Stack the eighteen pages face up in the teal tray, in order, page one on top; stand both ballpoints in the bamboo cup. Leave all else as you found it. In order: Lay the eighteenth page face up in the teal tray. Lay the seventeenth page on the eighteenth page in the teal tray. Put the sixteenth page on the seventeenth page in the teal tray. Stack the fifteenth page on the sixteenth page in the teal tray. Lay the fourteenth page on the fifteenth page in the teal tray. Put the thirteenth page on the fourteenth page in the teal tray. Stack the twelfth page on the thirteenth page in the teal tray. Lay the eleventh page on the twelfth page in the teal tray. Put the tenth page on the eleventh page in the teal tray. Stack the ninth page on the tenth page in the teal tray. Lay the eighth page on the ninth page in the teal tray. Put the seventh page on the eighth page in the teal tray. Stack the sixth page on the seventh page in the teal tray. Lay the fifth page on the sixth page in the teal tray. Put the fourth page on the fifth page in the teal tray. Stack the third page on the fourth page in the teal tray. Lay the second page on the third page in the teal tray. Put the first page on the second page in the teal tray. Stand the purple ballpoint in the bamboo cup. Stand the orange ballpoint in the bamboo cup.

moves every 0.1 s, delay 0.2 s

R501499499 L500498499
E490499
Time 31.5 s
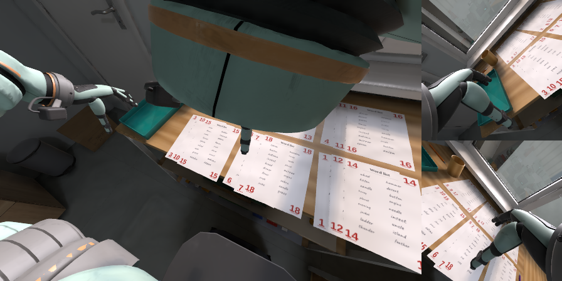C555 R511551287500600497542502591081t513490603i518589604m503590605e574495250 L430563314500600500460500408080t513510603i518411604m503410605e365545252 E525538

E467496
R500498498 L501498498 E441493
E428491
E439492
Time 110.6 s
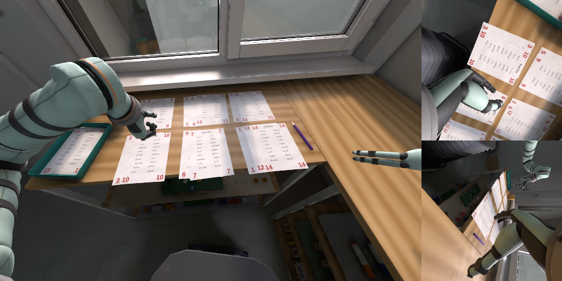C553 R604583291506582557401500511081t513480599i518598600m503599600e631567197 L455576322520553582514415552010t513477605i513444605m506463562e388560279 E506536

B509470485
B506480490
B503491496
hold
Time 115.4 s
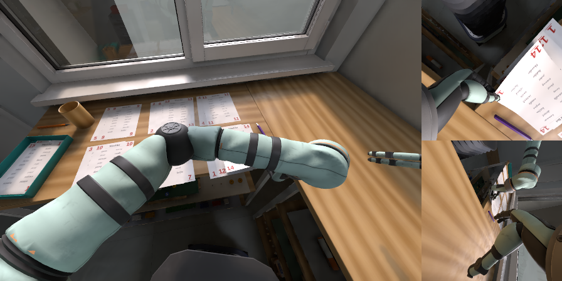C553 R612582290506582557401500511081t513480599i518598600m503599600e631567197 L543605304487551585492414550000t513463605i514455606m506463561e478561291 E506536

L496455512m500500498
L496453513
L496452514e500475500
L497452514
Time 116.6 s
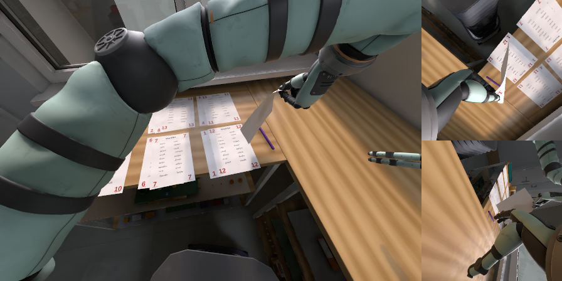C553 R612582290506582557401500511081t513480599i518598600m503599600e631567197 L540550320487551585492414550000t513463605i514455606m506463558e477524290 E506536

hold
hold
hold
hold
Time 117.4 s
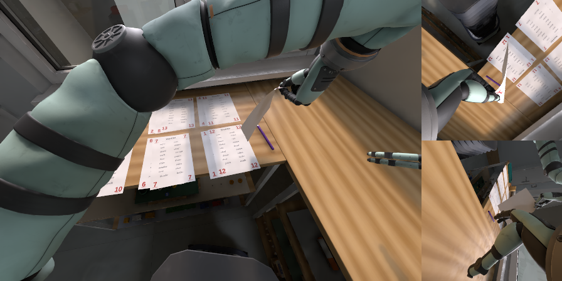C553 R612582291506582557401500511081t513480599i518598600m503599600e631568197 L540549320487551585492414550000t513463605i514455606m506463558e477523290 E506536

hold
hold
hold
hold
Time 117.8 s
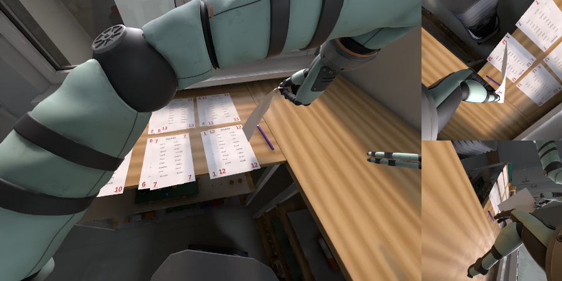C553 R612582291506582557401500511081t513480599i518598600m503599600e631568197 L540549320487551585492414550000t513463605i514455606m506463558e477523290 E506536

B500501501
B500507508
L498498499 B500516519
B500526532
B500536543
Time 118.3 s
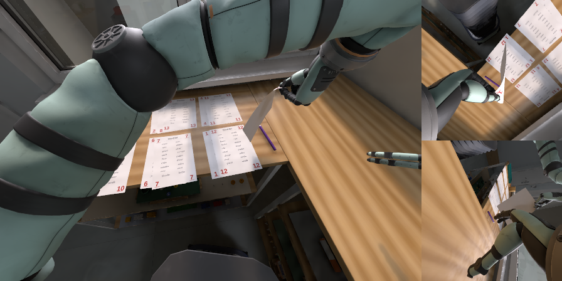C553 R612583291506582557401499511081t513480599i518598600m503599600e630568196 L539549320486550585492414550000t513463605i514455606m506463558e477523290 E506536

B500545552
B499552561
B498556568
B498560572
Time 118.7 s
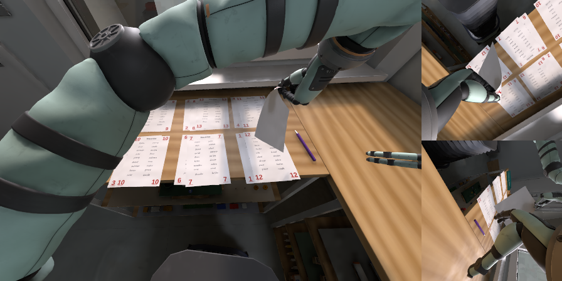C553 R612582291506582557401500511081t513480599i518598600m503599600e633567193 L539549320486551585492414550000t513463605i514455606m506463558e480523290 E506536

B498563575
B497564575
B497562574
B498559571
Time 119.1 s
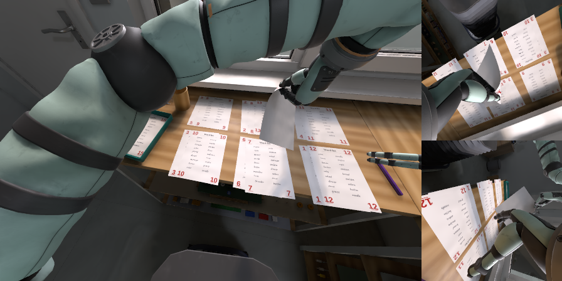C553 R612582290506582557401500511081t513480599i518598600m503599600e634567192 L540549320487551585492414550000t513463605i514455606m506463558e483523289 E506536

B498554565
B499548557
B500541548
B500532538
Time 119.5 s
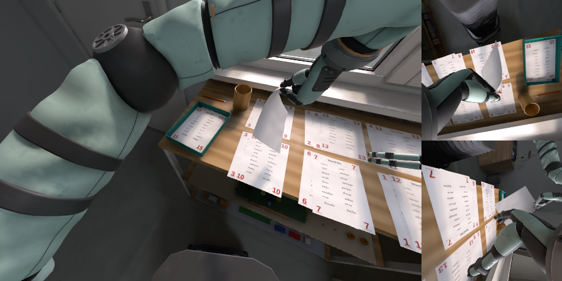C553 R613582290506582557401500511081t513480599i518598600m503599600e634568193 L540549320487551585492414550000t513463605i514455606m506463558e483523289 E506536

B500522527
B500512515
hold
hold
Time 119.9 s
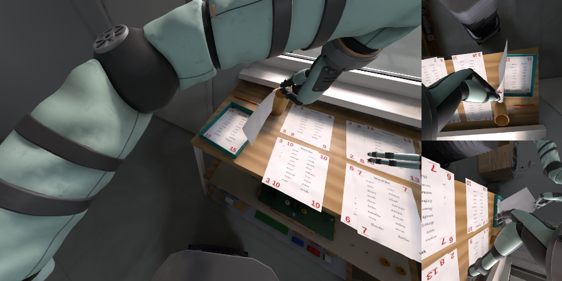C553 R613582290507582557401501511081t513480599i518598600m503599600e633568195 L541549320487551585491414550000t513463605i514455606m506463558e480523289 E506536

hold
hold
hold
hold
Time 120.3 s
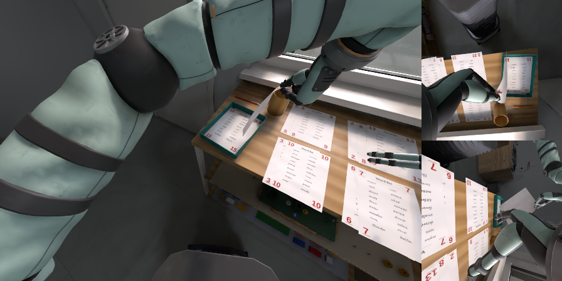C553 R612583291506582557401500511081t513480599i518598600m503599600e630568197 L540549320486550585492414550000t513463605i514455606m506463558e476523289 E506536

hold
hold
L495498505500508500500
L491498512500516500500
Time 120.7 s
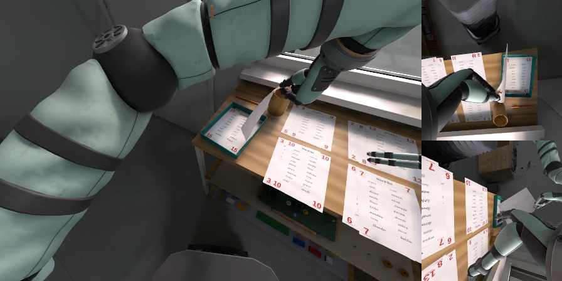C553 R613582290506582557401500511081t513480599i518598600m503599600e631568197 L540549320487551585492414550000t513463605i514455606m506463558e477523290 E506536

L489499515500518500500
L489499515501518500500
L490498514501518500500
L491498514500518500500
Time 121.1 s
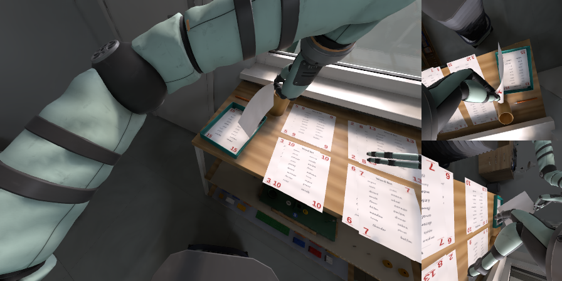C553 R612582291506582557401500511081t513480599i518598600m503599600e631568197 L537549326506551586503414551000t513463605i514455606m506463558e471528294 E506536

L491498514500518500500
L490498514501518500500
L490498515501518500500
L491498516501518500500
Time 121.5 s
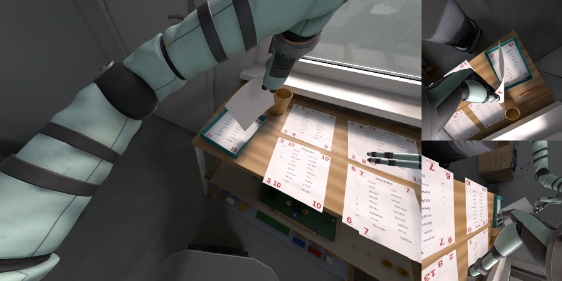C553 R613582290506582557401500511081t513480599i518598600m503599600e631568197 L535549332530551581517414548000t512463605i514455606m506463558e464535298 E506536

L491498516501517500500
R499498499 L490499516500515500500e497516502
L489499518500511500500
L490499519501507500500
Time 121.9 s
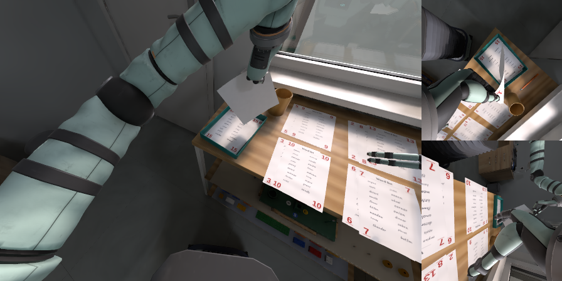C553 R613582290506582557401500511081t513480599i518598600m503599600e631568197 L532549339550550571529413541000t512463605i514455606m506463558e460542300 E506536

L490501516
L490507511
L490515500
L490521488
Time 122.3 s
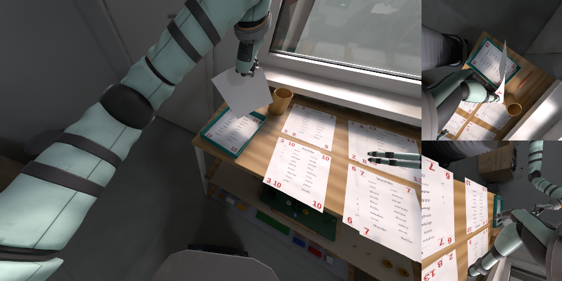C553 R613582290506582557401500511081t513480599i518598600m503599600e631567196 L528550347556550566533413538000t512463605i514455606m506463558e458546300 E506536

L489526478
L489529471
L490532467
L491534466e484529496
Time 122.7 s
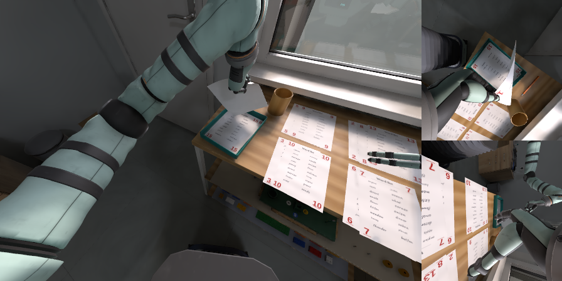C553 R613582290506582557401500511081t513480599i518598600m503599600e631567196 L524561341556549567532413537000t512463605i514455606m506463558e452554301 E506536

L493538469498500501500e488531493
L494541473e491532491
L496542478498500501500e494534489
L498542484498501501500
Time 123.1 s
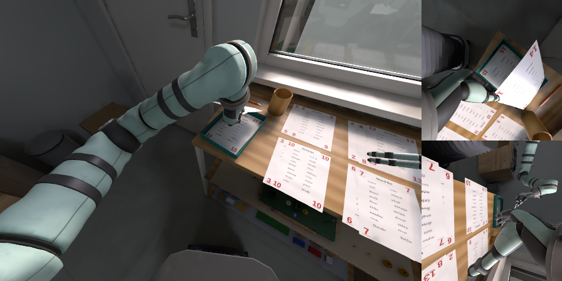C553 R613582291506582557401500511081t513480599i518598600m503599600e631568197 L520577328556550566533413538000t512463605i514455606m506463558e444567300 E506536

L498538489498501501500
L499531492499500501500
L499520494
L499511496
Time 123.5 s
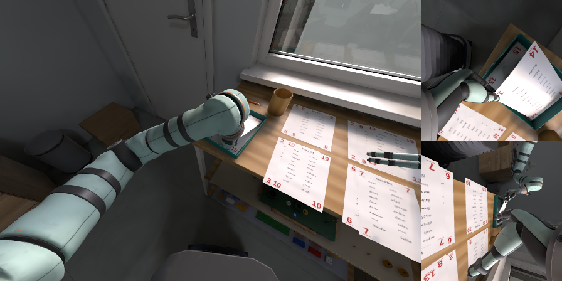C553 R613582291506582557401500511081t513480599i518598600m503599600e631568197 L520596322556552565534415540000t512463605i514455606m506463558e441581294 E506536

L499504498
hold
hold
hold
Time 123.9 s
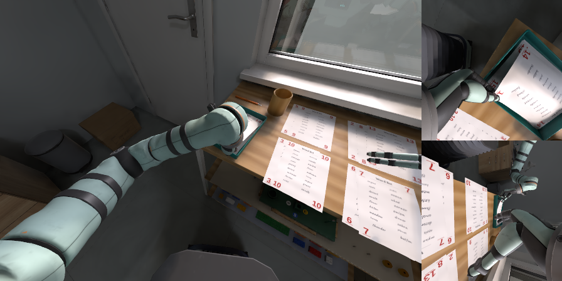C553 R613582291506582557401500511081t513480599i518598600m503599600e631568197 L520601321555553565534415540000t512463605i514455606m506463558e441586292 E506536

hold
hold
L498497500
hold
hold
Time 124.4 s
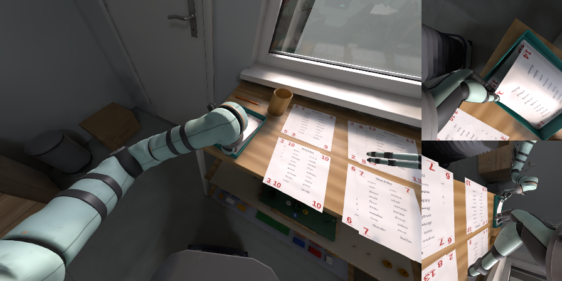C553 R613582291506582557401500511081t513480599i518598600m503599600e631568197 L520601321555553565534415540000t512463605i514455606m506463558e441586292 E506536

hold
L500497499t501494498i501507498
L500496500t501501500i500500499m500500502
L500496500499500500500t501510500i499492500m500500504
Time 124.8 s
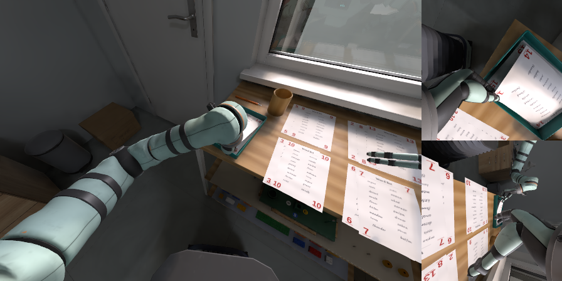C553 R613582291506582557401500511081t513480599i518598600m503599600e631568197 L520600321555553565534415540000t512463605i514455606m506463558e440585292 E506536

L499495499t501512499i498486500m500500505
L496495495t501512499i498485500
L493496491t500507499i499493499e496501500
L491496489i500499499e494502499
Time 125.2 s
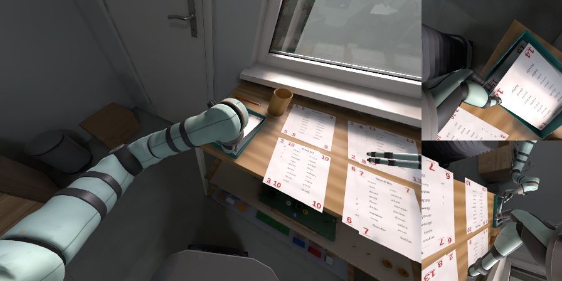C553 R613583291506582557401500511081t513480599i518598600m503599600e631568197 L520599321555553564534415541004t513472605i513448606m506463562e441584293 E506536

L491494489
L494486492
L497477496
L498471498
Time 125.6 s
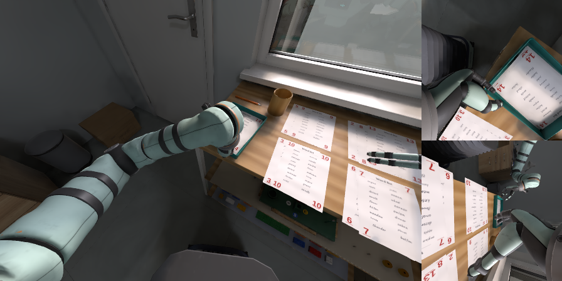C553 R613582291506582557401500511081t513480599i518598600m503599600e631568197 L516597317555553564534415541010t512477604i512444605m506463563e438584293 E506536

L498468499
L499468499e503474509
L499470499e504477507
L499478499
